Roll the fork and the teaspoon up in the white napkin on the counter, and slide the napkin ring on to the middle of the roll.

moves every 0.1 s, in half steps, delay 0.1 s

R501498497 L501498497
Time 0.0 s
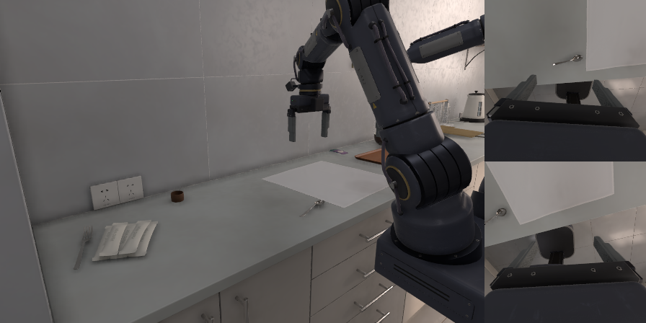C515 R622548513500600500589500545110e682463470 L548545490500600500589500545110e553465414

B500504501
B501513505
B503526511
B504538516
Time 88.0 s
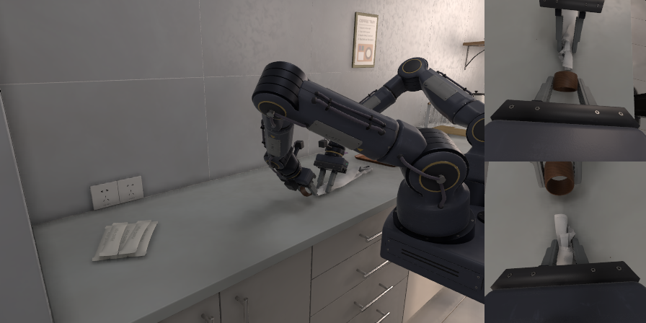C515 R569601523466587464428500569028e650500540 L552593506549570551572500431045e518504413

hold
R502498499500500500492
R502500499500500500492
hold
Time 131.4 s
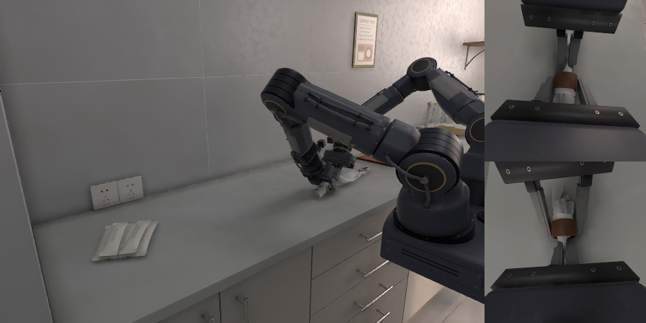C515 R579599533466586463428500569005e659500542 L575598529549571551572500431058e524507443

R501500497502500499540
R501498497500500500540
R502498499500500500527
hold
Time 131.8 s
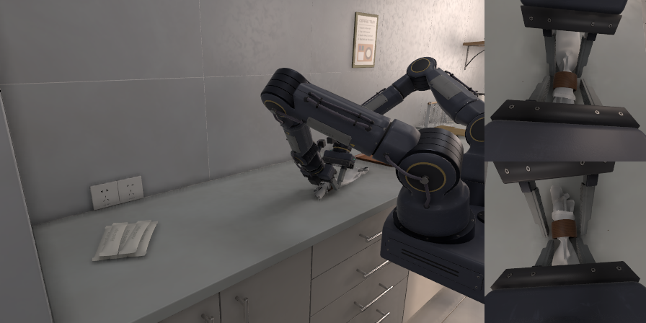C515 R578600533466587464428500569045e659500542 L575598529549570551572500431058e524507443

hold
hold
hold
R494498492 L494502492497500503500
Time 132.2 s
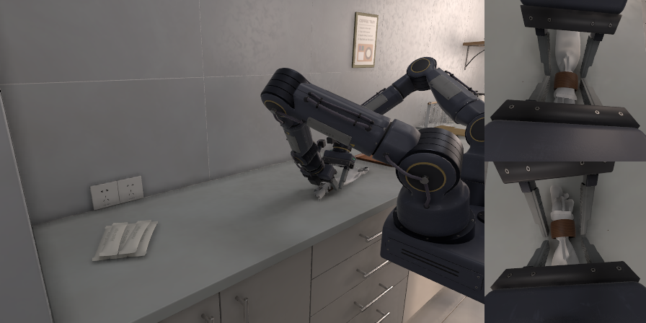C515 R578600533466587464428500569062e659500542 L575598529549570551572500431058e524507443

R485496481 L483506481491500509500
R479496472 L478508475488500512500
R479496472 L477508473488500512500
R486496482 L485506481493500508500
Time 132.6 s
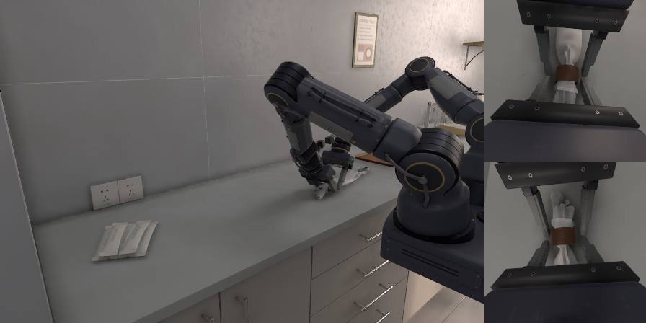C515 R575599529466587464428500569062e656500541 L572599525545576547572500431058e527501443

L493502490
R499498498
R500500500501500502460 L502498499498500501460
R501500497501500502460 L500498500498500501460
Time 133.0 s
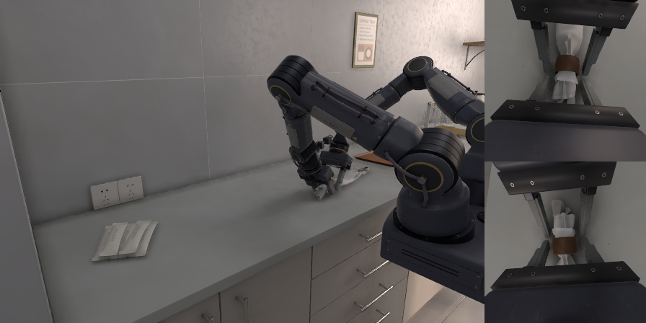C515 R574599528466587464428500569062e655500541 L570600524543578545572500431058e528500443

R502498499500500500460 L500498500500500500460
R502498499500500500460
R500498500500500500490 L501500497500500500460
R501498497500500500490 L502500499500500500490
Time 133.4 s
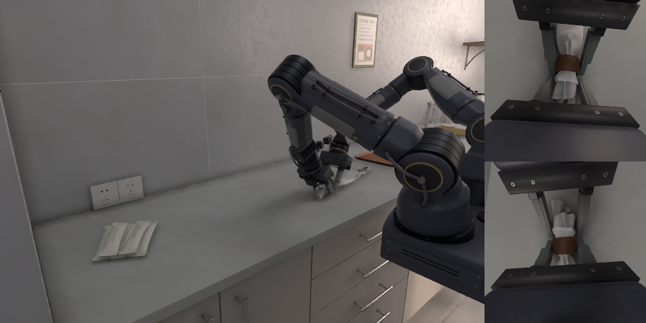C515 R574599528466587464428500569045e655500541 L570600524543579545572500431034e528500443

R501498497500500500490 L502498499500500500490
L502498499500500500492
L501498497501500502490
L501498497501500502490
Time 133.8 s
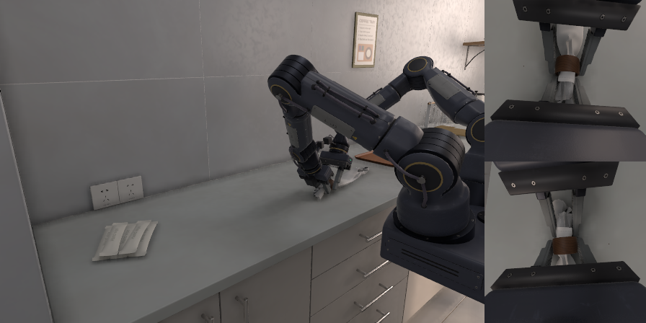C515 R574599527466587464428500569045e655499541 L570600524543579544572500431031e528500443

L502498499500500500490
L502500499500500500490
L502500499502500499490
L501498497502500499490
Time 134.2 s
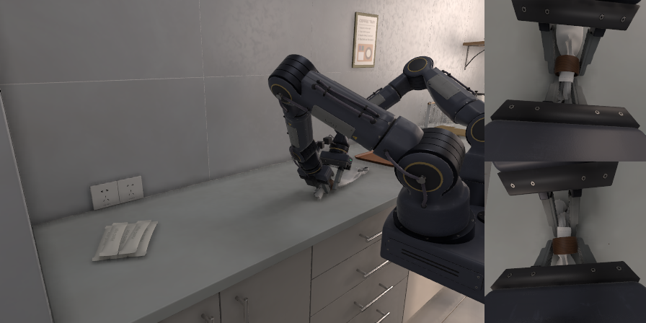C515 R574599527466587464428500569045e655500541 L570600524542579545572500431020e528500443

L499498498500500500494
L500498500500500500494
L502498499500500500494
hold
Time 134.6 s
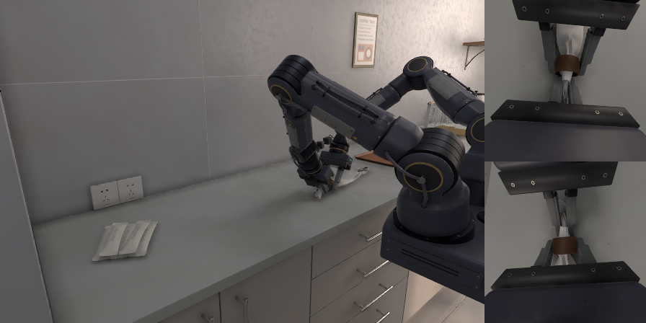C515 R574599527466587464428500569045e655500541 L570600524543578545572500431005e528500443

hold
hold
L502500499500500500490
hold
hold
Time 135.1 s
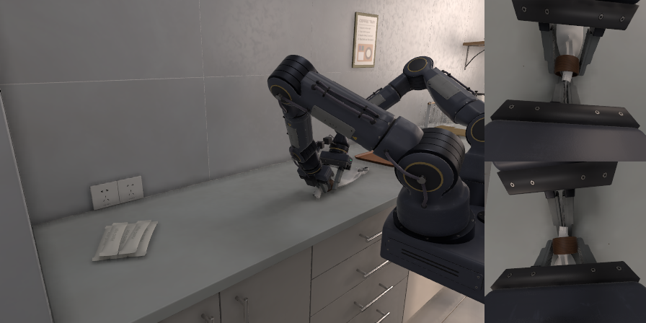C515 R574599527466587464428500569045e655500541 L570600524543578545572500431005e528500443

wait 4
R508496507 L499492498
R515494515 L501486497
R523494522 L502488499
R529496526
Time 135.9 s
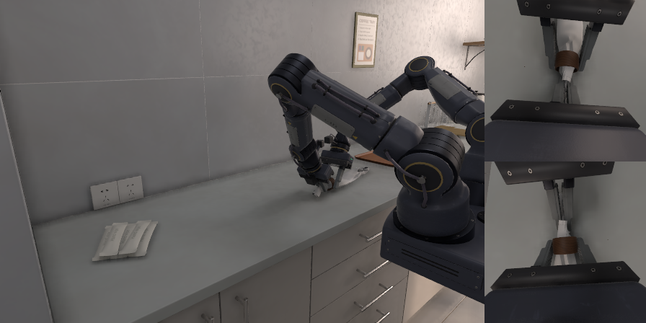C515 R576598530466587464428500569045e658499541 L570599524543579545572500431005e529499443

R534498533
R535498535
R537498534
R537498534
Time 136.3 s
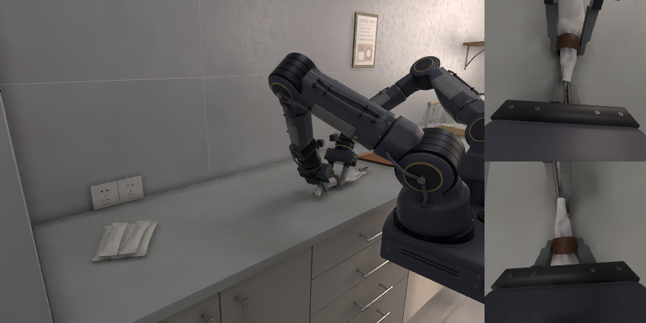C515 R583598537466587464428500569045e664500543 L570599524543578545572500431005e529499443

R537498534
R534498533
R534498533
R532498532
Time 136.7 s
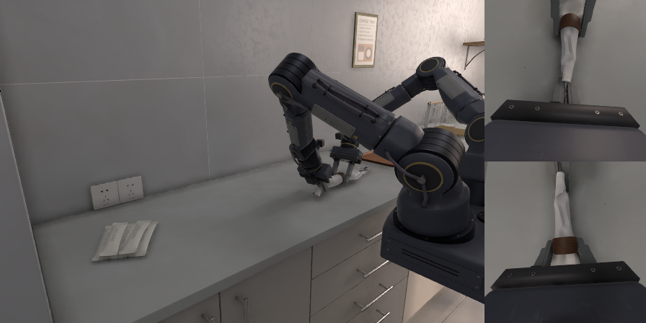C515 R591598545466587464428500569045e670500543 L570599524543578545572500431005e529499443

R527500525
R522504519
R513502509
hold
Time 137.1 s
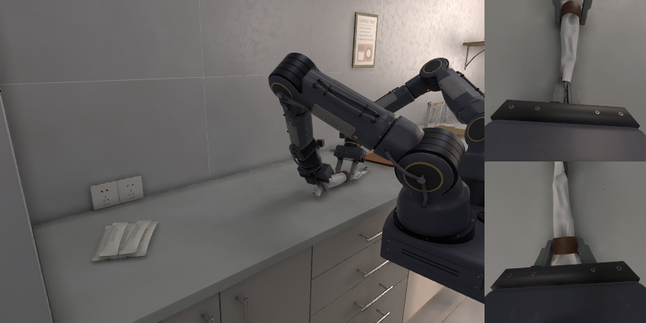C515 R595599549466587464428500569045e673501544 L570599524543579545572500431005e529499443

hold
hold
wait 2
R500498500500500500521 L501498497500500500531
hold
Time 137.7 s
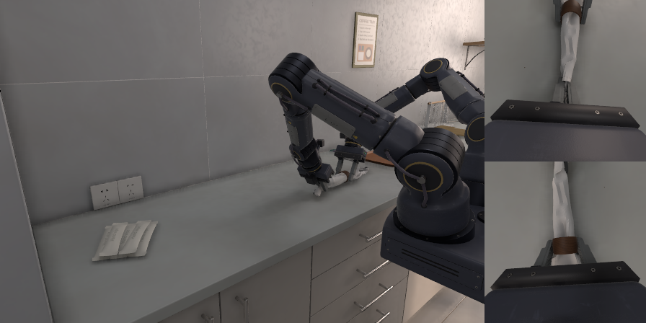C515 R595599549466587464428500569045e673501544 L570599524543579545572500431005e529499443

hold
hold
hold
R501500497
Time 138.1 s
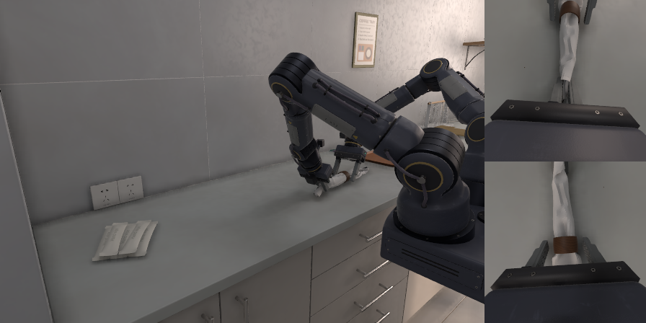C515 R595599549466587464428500569066e673501544 L570599524543579545572500431024e529499443

hold
hold
R502494499 L499496498
R505474502 L495488494
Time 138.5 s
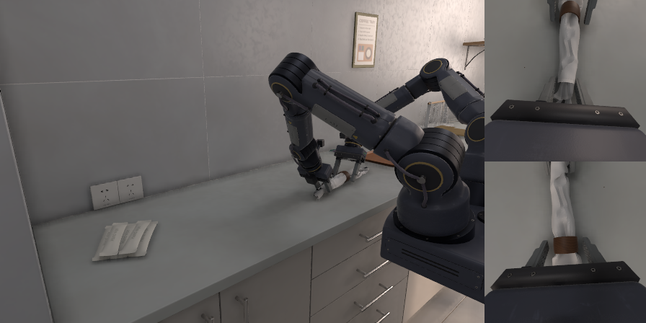C515 R595599549466587464428500569066e673501544 L570598524543579545572500431036e529499442

R510450507 L490476487
R517438512 L486468482
R525436522 L483464481
R546440539 L486462482
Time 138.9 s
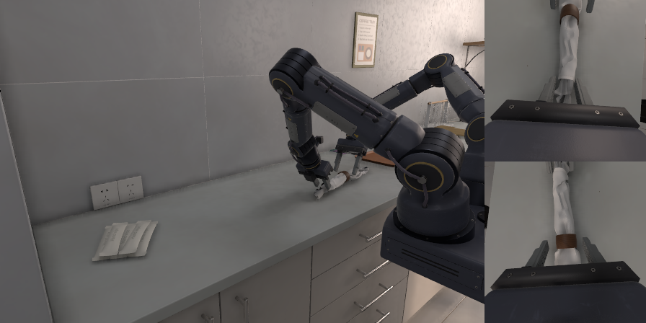C515 R598589552466587464428500569066e677495541 L568594521543579545572500431036e529495437

R570444558 L486456482
R589450572 L486448482
R593452575498500501500 L485440481
R596454577 L485434481
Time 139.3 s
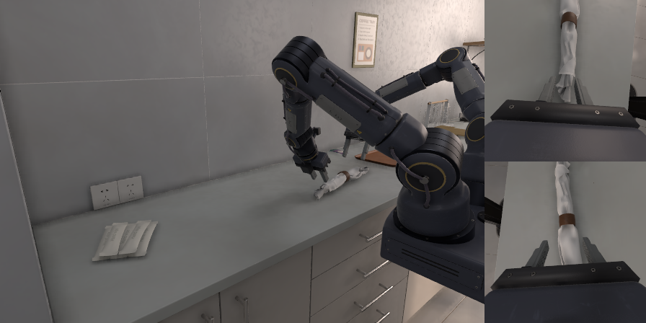C515 R612578564466587464428500569066e686493538 L565584518543579545572500431036e531488429

R599454578 L483434481
R596456577 L484438483
R587458571 L486446484
R568468553 L490458487e519476478
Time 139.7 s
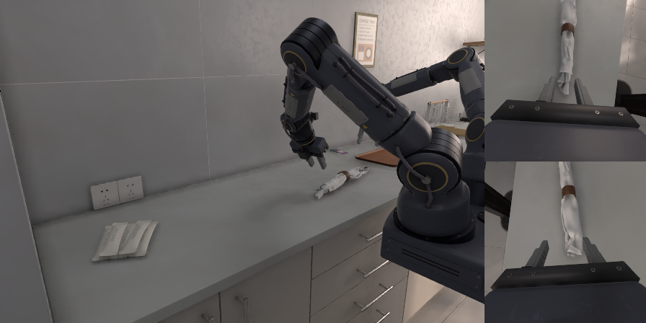C515 R632569581465586464428500569066e691495538 L561571514543579545572500431036e535482421

R546478534 L493470490
R522490514 L498484495
R506496504
hold
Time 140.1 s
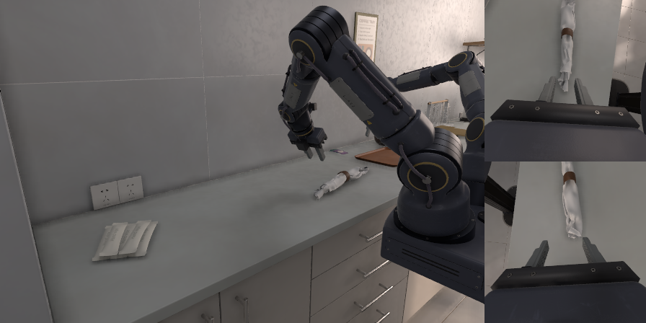C515 R640565587465586464428500569066e692497539 L560566513543579545572500431036e537479419

hold
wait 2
L498498496
R498498496
hold
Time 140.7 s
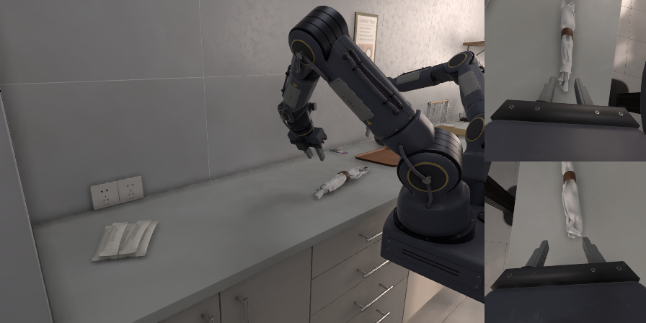C515 R640565587466587464428500569066e692497539 L560566513543579545572500431036e537479419

hold
hold
hold
hold
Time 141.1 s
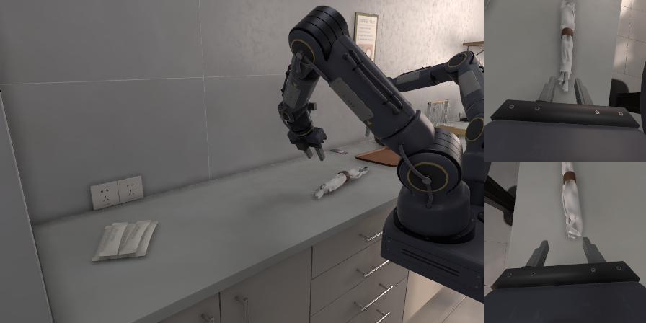C515 R640565587466587464428500569066e692496539 L560566513543579545572500431036e537479419

hold
hold
hold
hold
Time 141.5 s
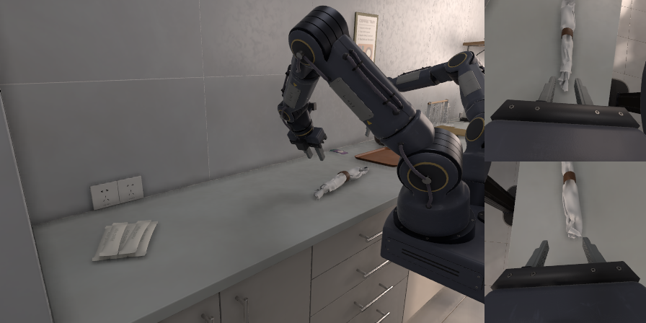C515 R640565587466587464428500569066e692496539 L560566513543579545572500431036e537479419

done
